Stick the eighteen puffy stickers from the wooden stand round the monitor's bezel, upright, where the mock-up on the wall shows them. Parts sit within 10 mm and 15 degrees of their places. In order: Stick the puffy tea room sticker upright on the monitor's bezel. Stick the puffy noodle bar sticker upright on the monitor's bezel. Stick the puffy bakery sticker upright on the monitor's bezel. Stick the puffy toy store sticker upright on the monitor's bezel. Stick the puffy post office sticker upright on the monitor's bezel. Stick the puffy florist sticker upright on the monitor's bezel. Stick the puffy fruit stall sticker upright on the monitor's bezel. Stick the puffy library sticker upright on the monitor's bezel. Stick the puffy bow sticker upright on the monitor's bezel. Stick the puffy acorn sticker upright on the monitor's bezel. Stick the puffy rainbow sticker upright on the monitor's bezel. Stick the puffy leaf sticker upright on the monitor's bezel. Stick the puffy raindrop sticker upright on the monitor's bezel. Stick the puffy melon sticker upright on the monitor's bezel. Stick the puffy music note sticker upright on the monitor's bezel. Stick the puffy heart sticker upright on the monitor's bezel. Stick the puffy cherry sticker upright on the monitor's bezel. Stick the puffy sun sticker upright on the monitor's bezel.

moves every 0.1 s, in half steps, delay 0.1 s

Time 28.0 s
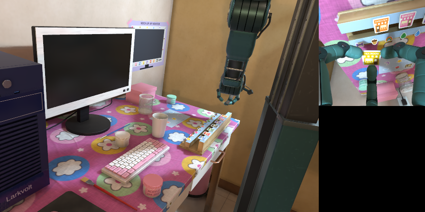C522 R604609556481598500410483461033t500474637i522513637m480511636e579562487

R520550502501484472500i497497498m501498499
R508542501502486480500i497497498m501498499
R502526500i497497498m501498499
Ri497497498m501498499
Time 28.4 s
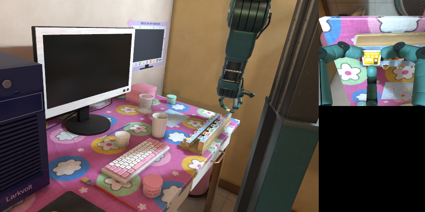C522 R609619556499600499413499451033t500474637i522513637m480511636e577564484

Ri497497498m501498499
Ri497497498m501498499
R498502500500500498500i497497498m501498499
R498508500i497497497m501498499
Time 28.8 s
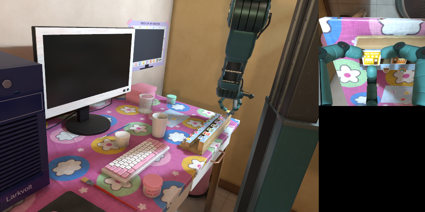C522 R610619556500600500413500451033t500474637i522513637m480511636e577564484

R500514500500500500500i497497497m501498499
R500514500i497497498m501498499
R500510502i497497498m501498499
R500506500i497497498m501498499
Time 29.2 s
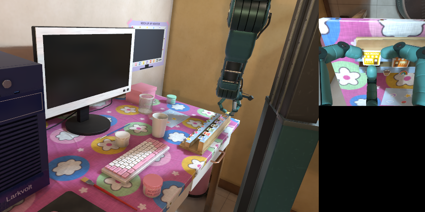C522 R609622557500600500413500451033t500474637i522513637m480511636e577564484

Ri497497498m501498499
Ri497497498m501498499
R500500500i497497498m501498499
Rt500502499i497497499m501498499
Rt500501500i499499500m500499500
Rt500499500i501500500m499500500
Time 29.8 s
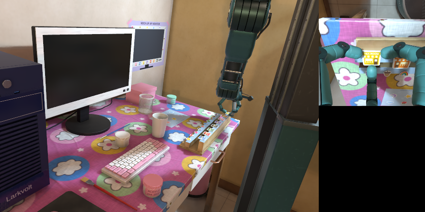C522 R609622557500600500413500451033t500474637i522513637m480511636e577564484

Rt500498500i501501500m499501500
Rt500497500i502501500m498501500
Rt500497500i503502500m497502500
Rt500496500i504502500m496502500
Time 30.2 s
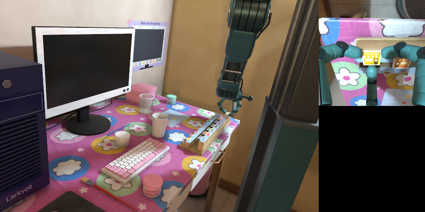C522 R609622557500600500413500451037t500471637i523513637m478512636e577564484

Rt500496500
Rt500498500
hold
Rt500501500m498501500
Ri498499499m501500499
Rt500501500i497498499m502499499
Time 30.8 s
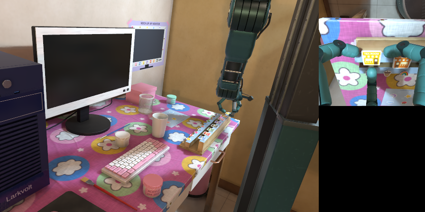C522 R609622557500600500413500451043t500469637i526515637m475514636e577564484

hold
Ri498499499
Rt500501500i501500501m499500501
R500496500t500503500
R500488500
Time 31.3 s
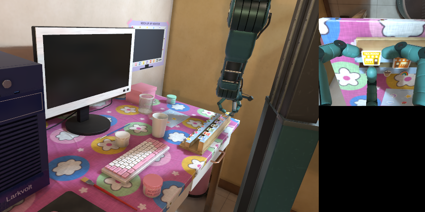C522 R609622557500600500413500451040t500470637i524514636m476514636e577564484

R500468500
R500450500
R498436500
R498440500
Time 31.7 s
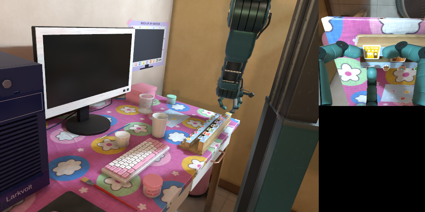C522 R609614557500600500413500451039t500472637i524514637m476514636e577564485

R500488500
R502540502
R502558500
R500546500
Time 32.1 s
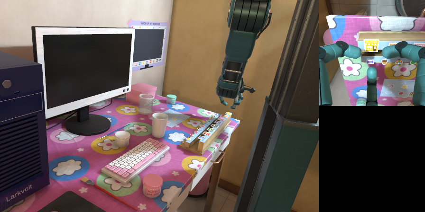C522 R609614557500600500413500451039t500472637i524514637m476514636e577564485

R498524498
hold
R500500500
hold
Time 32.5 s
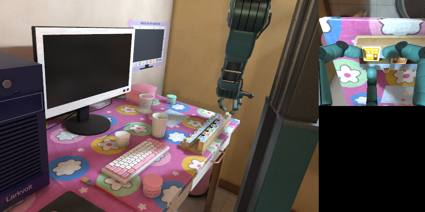C522 R609619557500600500413500451039t500472637i524514637m476514636e577564484

R500502500
R502510500
R502516498
R502514498
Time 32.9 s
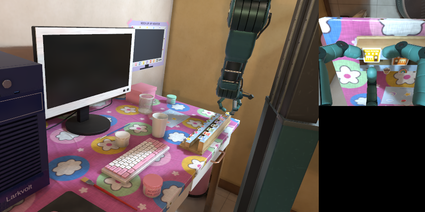C522 R610621557500600500413500451039t500472637i524514637m476514636e577564484

R502512498
hold
hold
R500498498
R500496498t500499500
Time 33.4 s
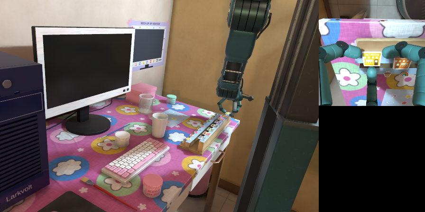C522 R610622556500600500413500451039t500472637i524514636m476514636e577564484

R500498500
R500502500
hold
hold
